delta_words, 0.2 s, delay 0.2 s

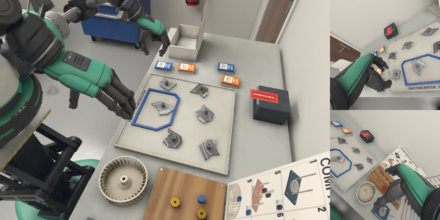R -125 337 311, 0 100 -1, 100 0 -2, 96, tips 15 -12 123, 21 106 124, 4 106 125, -13 107 122, -28 104 102. L -31 456 684, 0 100 0, -100 0 -4, 35, tips 15 -21 124, 24 -71 126, 6 -71 125, -10 -40 66, -21 -39 60. Base. Camera 653, 1 75 66, 100 -2 0

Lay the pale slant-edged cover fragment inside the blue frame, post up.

R right 0 tipaway 0t500500500 L right 14 down 40 near 32 ccw 11 close 9t500497500i500503500m500502500r500500499l500500499 B500500500
